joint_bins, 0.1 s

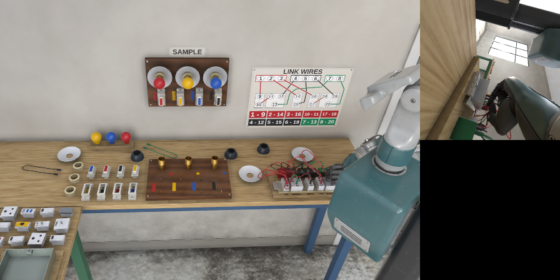R joints 76 92 -127 103 -3 59 -30, 328 -268 909, 69 60 -40, -62 78 8, 0, tips 12 41 105, 19 52 107, 7 45 62, -10 43 56, -22 42 51. Torso joints 751. Base. Camera -173 772 1916, 59 -51 -63, -63 -77 3

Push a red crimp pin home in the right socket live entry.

128 128 128 128 128 128 128 0 128 128 128 128 128 128 128 128 128 128 128 128 128 128 128 128 128 128 128
